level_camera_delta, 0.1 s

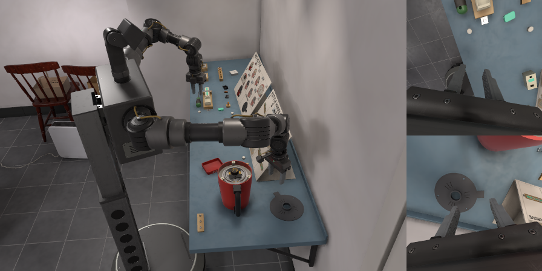R 239 1075 1082, 0 100 1, -52 -1 85, 60. L -112 1030 1774, -1 100 -1, 90 0 -44, 35. Base. Camera 1219, -5 61 79, 100 7 0

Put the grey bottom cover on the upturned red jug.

R531529467499523499500 L498543530501497499500 B500500500
